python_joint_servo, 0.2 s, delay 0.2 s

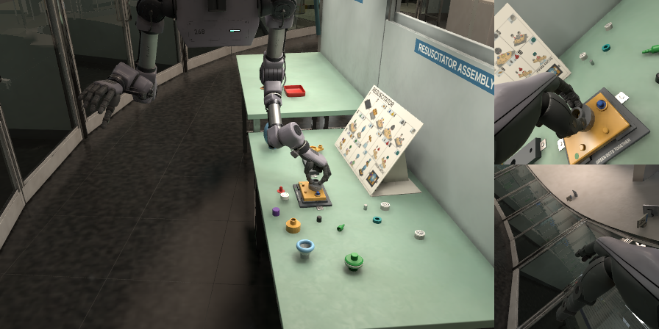R joints -20 14 135 -23 -35 16, 450 -344 473, 69 -31 -65, 71 12 69, 96, tips 15 -12 123, 26 105 124, 5 106 125, -16 106 122, -40 102 103. L joints -34 -3 90 -45 -61 108, 165 352 70, 1 -1 -100, -8 -100 1, 24, tips 15 -28 123, 22 -61 123, 5 -73 125, -12 -41 57, -27 -38 52. Torso joints 646. Base. Camera 1662 25 916, -89 4 -45, 5 100 -2
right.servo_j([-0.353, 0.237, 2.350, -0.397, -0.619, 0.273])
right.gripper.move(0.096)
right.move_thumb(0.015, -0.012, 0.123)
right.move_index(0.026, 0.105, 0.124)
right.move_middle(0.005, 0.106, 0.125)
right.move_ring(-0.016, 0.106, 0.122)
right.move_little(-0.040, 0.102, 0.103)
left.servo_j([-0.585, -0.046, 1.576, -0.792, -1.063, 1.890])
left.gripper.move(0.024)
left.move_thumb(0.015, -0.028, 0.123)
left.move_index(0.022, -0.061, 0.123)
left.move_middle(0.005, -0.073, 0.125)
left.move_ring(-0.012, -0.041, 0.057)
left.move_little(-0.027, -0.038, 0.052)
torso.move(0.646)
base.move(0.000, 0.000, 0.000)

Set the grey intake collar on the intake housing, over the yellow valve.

right.servo_j([-0.349, 0.231, 2.352, -0.392, -0.623, 0.263])
left.servo_j([-0.746, 0.126, 1.553, -0.844, -0.432, 1.434])
left.gripper.move(0.009)
left.move_thumb(0.017, -0.051, 0.116)
left.move_index(0.021, -0.057, 0.122)
left.move_middle(0.005, -0.060, 0.121)
left.move_ring(-0.012, -0.042, 0.057)
left.move_little(-0.027, -0.039, 0.052)
torso.move(0.645)
